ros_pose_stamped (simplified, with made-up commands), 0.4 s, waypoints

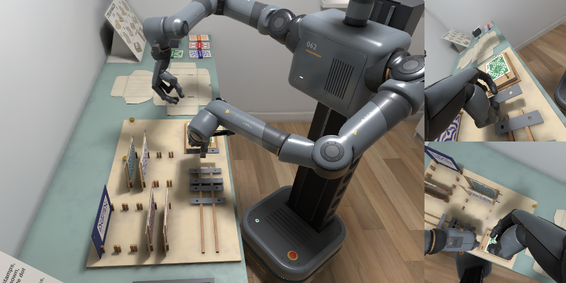R 467 -307 250, -42 60 -68, 53 -45 -72, 13, tips 17 32 124, 25 62 125, 6 62 125, -13 40 67. L 446 -195 75, -2 1 -100, 39 92 0, 8, tips 17 -29 108, 25 -61 109, 6 -45 64, -14 -42 56. Base. Camera 924 459 814, -48 -59 -65, -80 60 3
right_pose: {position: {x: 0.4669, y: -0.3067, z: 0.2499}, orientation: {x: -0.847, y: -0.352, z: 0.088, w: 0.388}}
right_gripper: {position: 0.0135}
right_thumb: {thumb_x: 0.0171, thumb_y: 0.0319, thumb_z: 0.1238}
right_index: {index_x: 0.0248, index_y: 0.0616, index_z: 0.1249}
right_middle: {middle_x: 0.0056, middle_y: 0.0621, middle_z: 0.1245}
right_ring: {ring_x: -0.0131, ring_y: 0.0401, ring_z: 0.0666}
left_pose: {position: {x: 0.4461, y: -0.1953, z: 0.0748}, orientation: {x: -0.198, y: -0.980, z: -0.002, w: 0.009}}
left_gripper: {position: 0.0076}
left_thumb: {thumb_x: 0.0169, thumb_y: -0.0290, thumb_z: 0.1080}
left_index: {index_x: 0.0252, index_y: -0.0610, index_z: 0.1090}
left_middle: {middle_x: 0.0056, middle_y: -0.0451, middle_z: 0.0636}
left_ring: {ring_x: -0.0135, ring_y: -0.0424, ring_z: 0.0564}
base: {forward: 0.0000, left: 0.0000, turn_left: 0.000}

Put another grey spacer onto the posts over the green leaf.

right_pose: {position: {x: 0.5420, y: -0.2320, z: 0.2500}, orientation: {x: -0.872, y: -0.398, z: 0.012, w: 0.285}}
right_thumb: {thumb_x: 0.0172, thumb_y: 0.0320, thumb_z: 0.1238}
right_index: {index_x: 0.0243, index_y: 0.0610, index_z: 0.1242}
right_middle: {middle_x: 0.0056, middle_y: 0.0615, middle_z: 0.1247}
right_ring: {ring_x: -0.0133, ring_y: 0.0398, ring_z: 0.0662}
left_pose: {position: {x: 0.4086, y: -0.2564, z: 0.0712}, orientation: {x: -0.198, y: -0.980, z: 0.000, w: 0.008}}
left_gripper: {position: 0.0000}
left_thumb: {thumb_x: 0.0174, thumb_y: -0.0339, thumb_z: 0.1063}
left_index: {index_x: 0.0243, index_y: -0.0563, index_z: 0.1068}
left_middle: {middle_x: 0.0056, middle_y: -0.0452, middle_z: 0.0636}
left_ring: {ring_x: -0.0134, ring_y: -0.0425, ring_z: 0.0563}
